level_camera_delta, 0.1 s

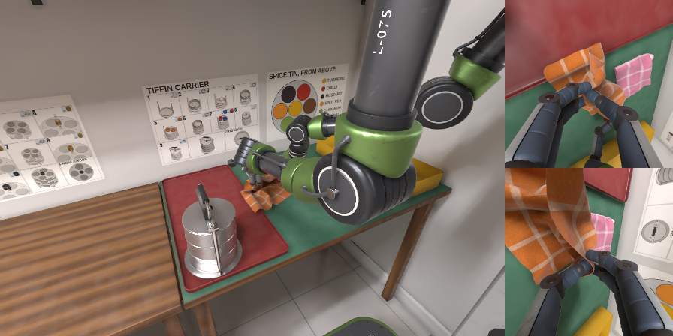R 90 477 801, -36 69 63, -41 -72 56, 0, tips 0 -2 145, 12 4 147, -12 5 148. L -2 464 714, 7 93 37, 0 -37 93, 0, tips 0 4 146, 12 -5 146, -12 -4 148. Base. Camera 570, -2 50 87, 100 4 0

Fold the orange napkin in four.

R509517484500500500500t500521487i500484491m500480490 L512516483500502502501t500476486i500517492m500520490
